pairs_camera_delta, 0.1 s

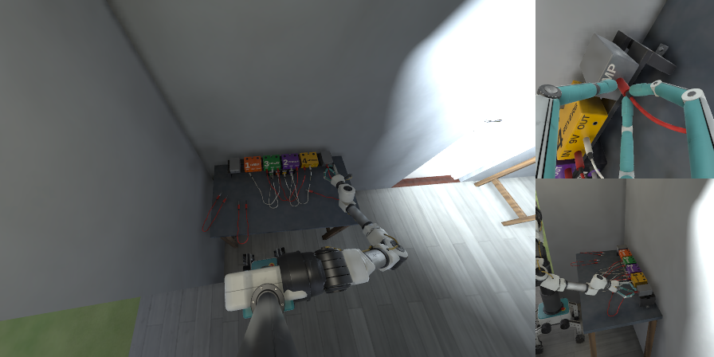R 431 -73 1265, -8 -55 83, 4 83 55, 15, tips 0 -18 200, 8 9 197, -8 9 198. Base. Camera 1187, -1 -47 -88

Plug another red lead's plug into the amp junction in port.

position x=+1 y=+0 z=-6 rotation rx=+0.5 ry=+0.1 rz=+0.1 grip=+13 thumb thumb_x=+0 thumb_y=+0 thumb_z=+0 index index_x=+12 index_y=+0 index_z=+3 middle middle_x=-13 middle_y=+1 middle_z=+3 | base forward=+0 left=+0 turn_left=+0.0
